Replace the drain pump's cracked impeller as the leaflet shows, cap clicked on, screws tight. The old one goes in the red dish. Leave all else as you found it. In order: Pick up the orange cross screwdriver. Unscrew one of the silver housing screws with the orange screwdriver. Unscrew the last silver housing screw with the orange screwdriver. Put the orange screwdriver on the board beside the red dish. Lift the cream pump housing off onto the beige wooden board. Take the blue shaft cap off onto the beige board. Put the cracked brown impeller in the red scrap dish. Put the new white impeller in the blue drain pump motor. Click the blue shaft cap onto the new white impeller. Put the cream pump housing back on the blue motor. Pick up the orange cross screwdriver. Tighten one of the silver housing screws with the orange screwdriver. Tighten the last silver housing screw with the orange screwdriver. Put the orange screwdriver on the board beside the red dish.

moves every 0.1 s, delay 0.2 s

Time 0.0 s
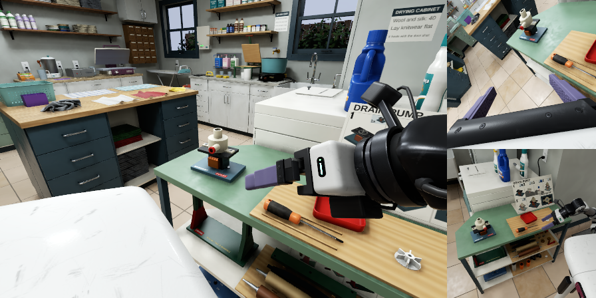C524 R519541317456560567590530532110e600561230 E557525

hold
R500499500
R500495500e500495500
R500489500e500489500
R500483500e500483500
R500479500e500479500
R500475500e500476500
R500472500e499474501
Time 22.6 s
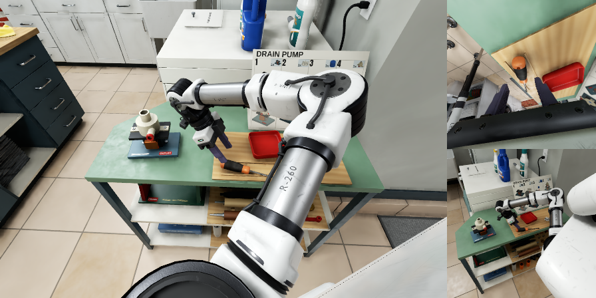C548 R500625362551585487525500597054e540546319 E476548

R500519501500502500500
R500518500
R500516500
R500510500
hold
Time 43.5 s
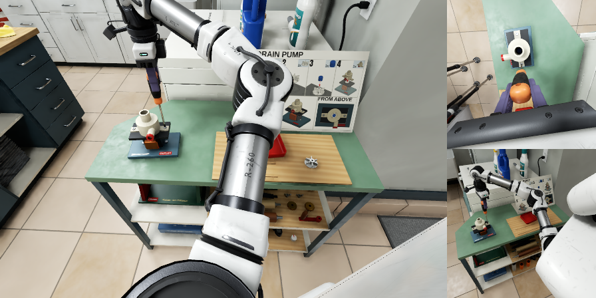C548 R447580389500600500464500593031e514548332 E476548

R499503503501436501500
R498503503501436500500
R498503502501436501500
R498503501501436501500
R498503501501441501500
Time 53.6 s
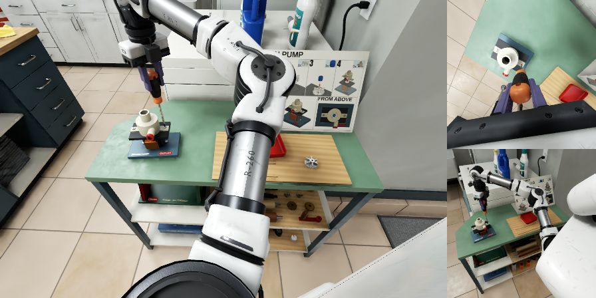C548 R447579388500600500551500586031e514545331 E476548

R501503503501437501500
R500503503501436501500e498496500
R499503503501436501500
R499503503501436501500
R498503503501436501500
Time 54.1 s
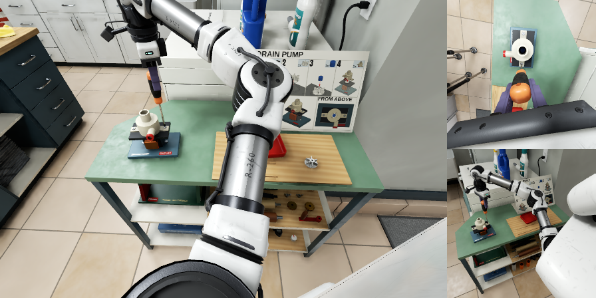C548 R447579389500600500445500584031e514546332 E476548

R498503503501436501500
R498503502501436501500e498495499
R497503501501436501500
R497503501501441501500
R498503501501461500500
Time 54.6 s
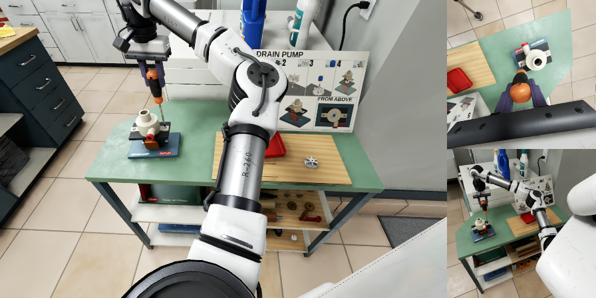C548 R446579390499600500401499487031e512546332 E476548

hold
hold
R500503500500499500500
hold
R500500500
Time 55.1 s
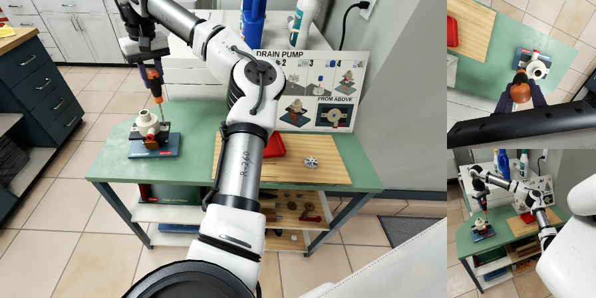C548 R446579390500600500416500445031e511547333 E476548

R501497501500503500500
R501497501500524500500
R502498500500547499500
R503500499499560499500
R503500499499562499500
R502499498499562499500
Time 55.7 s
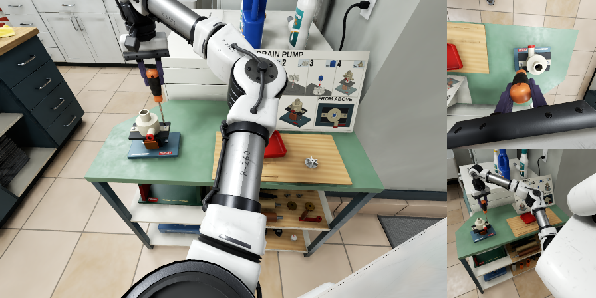C548 R446578390500600500400500497031e512545332 E476548

R502499497499562499500
R502500497499563499500
R501500498499563499500
R500500497499562499500
R499499497499562499500
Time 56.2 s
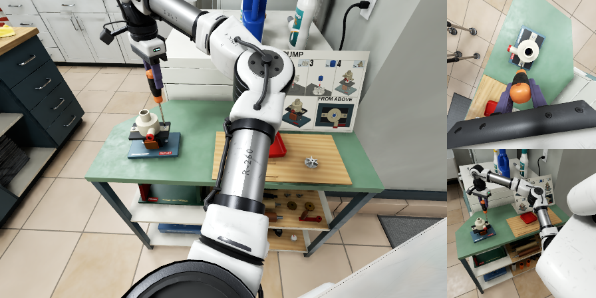C548 R447579389500600500454500589031e514541330 E476548

R499499497499562499500
R498499498499563499500
R498500498500563499500
R497500499500562499500e499495498
R498499499499562499500
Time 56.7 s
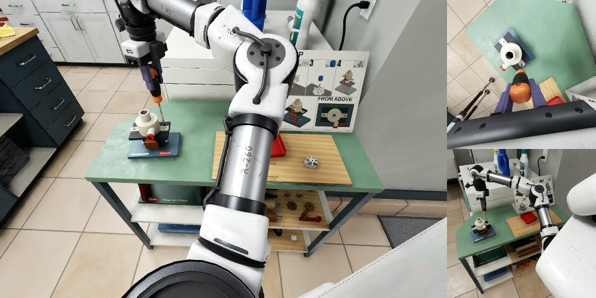C548 R447578388500600500560500580031e514536327 E476548

R497500500499562500500e498501501
R497500500499563499500e498502502
R497500501499563499500
R497499502499562499500e496500501
R498500502499562499500
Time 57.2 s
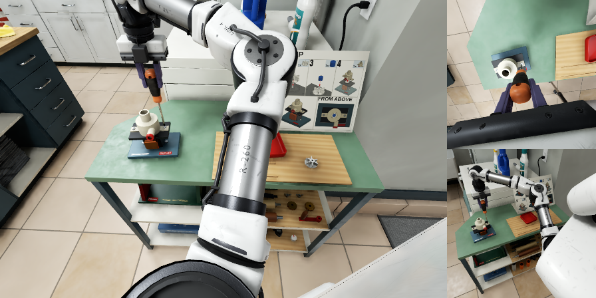C548 R445579388500600500598500481031e512535327 E476548

R499503502499563499500e498500500
R499505503499559499500e499505502
R500505502499537500500e501509504
R500503501500510500500e502506502
R500503499501478501500
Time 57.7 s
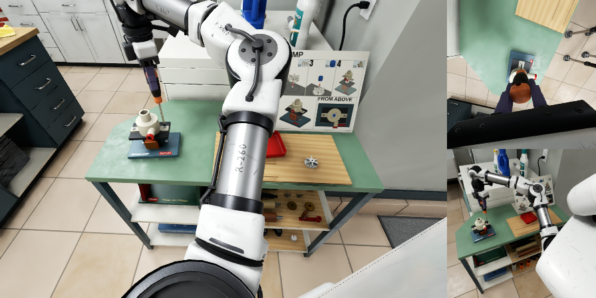C548 R445579389500600500539500408031e511536329 E476548

R500503498501453501500
R501503498501440501500
R502503499501436501500
R503503499501436502500
R503503499501436502500e505506502
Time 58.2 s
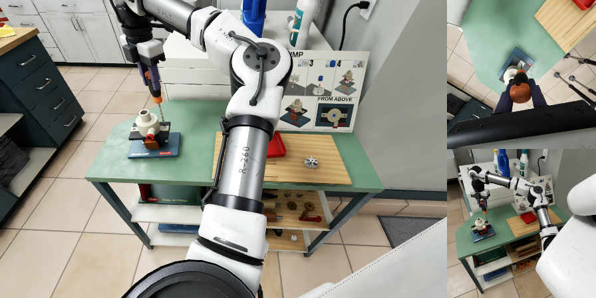C548 R445579388500600500591500459031e512540330 E476548

R503503500501436501500
R502503500501436501500
R503503501501436501500
R503503501501436501500
R503503502501437501500
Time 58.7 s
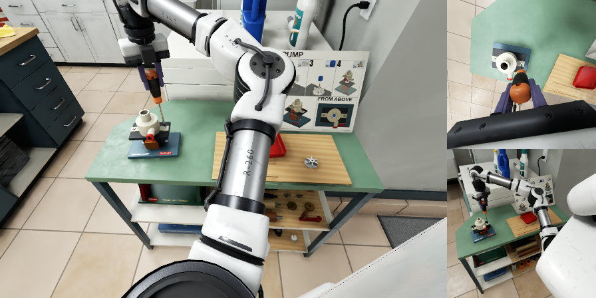C548 R446579388500600500577500564031e514543331 E476548

R502503503501437501500
R501503503500436501500
R501503503501436501500
R500503503501436501500e499499500
R500503503501436501500e499495499
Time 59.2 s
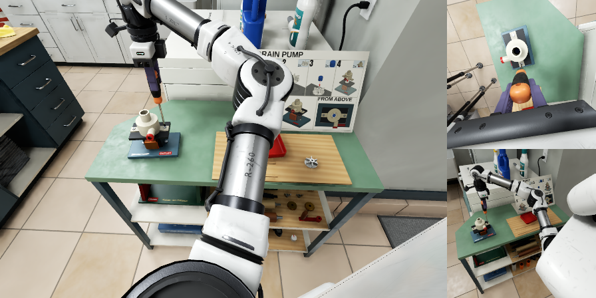C548 R447579389500600500476500597031e514547332 E476548

R499503503501436501500
R498503503501436500500
R498503503501436500500
R498503502501436501500e498498500
R498503501501437501500
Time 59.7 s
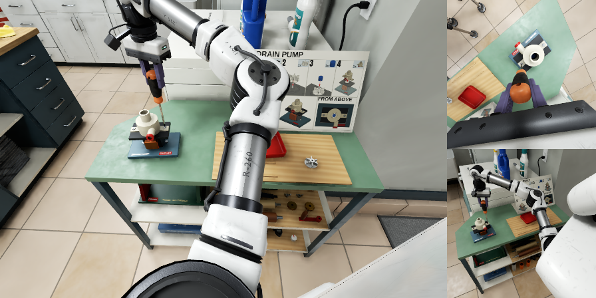C548 R447579390500600500402500521031e512547332 E476548

R497503501501441501500
R498503501501461500500e498501501
R499503501500483500500
hold
hold
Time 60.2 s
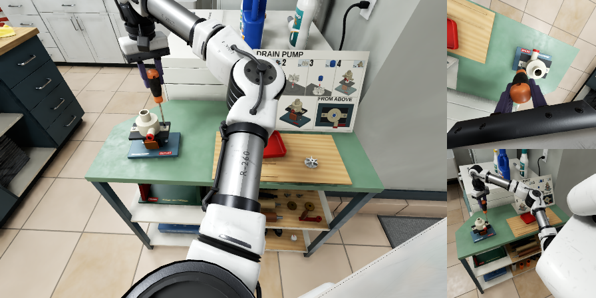C548 R446579390500600500416500446031e511546332 E476548

R500500500
R501497500500503500500
R502497500500524500500
R503498500500548499500
R502500499499560499500
R502500499499562499500
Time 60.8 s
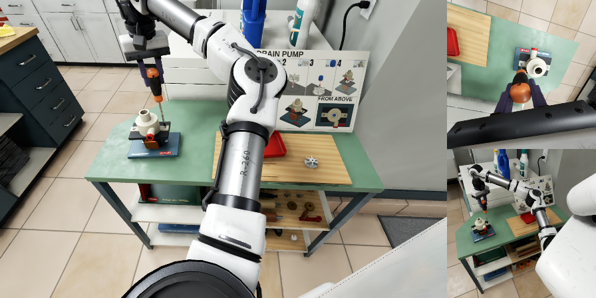C548 R446578390500600500403500476031e512545332 E476548

R502500499499562499500
R502499498499562499500
R501499497499562499500
R501499497499563499500
R501500497499563499500
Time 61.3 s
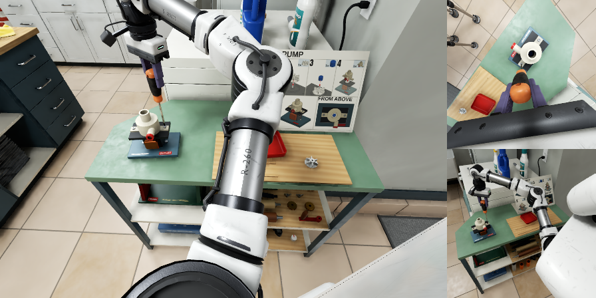C548 R447578389500600500435500576031e513541330 E476548

R500499497499562499500
R498500497499562499500
R498499498500562499500
R498500498500563499500
R498499499499563499500e499499500
